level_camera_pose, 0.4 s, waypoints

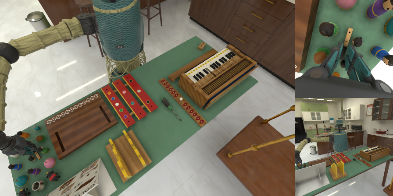R -677 851 144, 0 100 0, -71 0 -70, 19. Base. Camera 890, -1 87 49, 100 1 0
R331713286500600500429500430019 B500500500

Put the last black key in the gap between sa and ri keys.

R331714286
